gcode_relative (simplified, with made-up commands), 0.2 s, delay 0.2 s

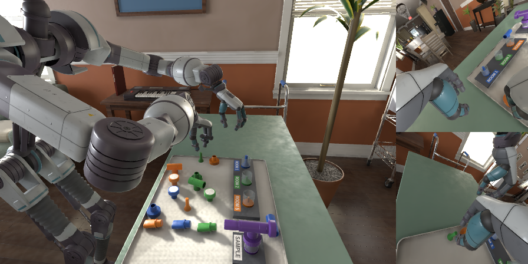R 574 198 89, 0 0 -100, 65 76 0, 13, tips 21 35 153, 23 81 155, 9 55 93. L 706 300 148, 0 1 -100, -94 35 1, 35, tips 22 -30 153, 30 -86 154, 6 -86 154. Base. Camera 702 -713 592, -14 89 -43, 99 14 -3

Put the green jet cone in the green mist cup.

T1 G91 G1 X-0.5 Y0.6 Z-11.4
T2 G91 G1 X0.0 Y0.0 Z0.0 A0.0 B0.0 C0.0 S34.9
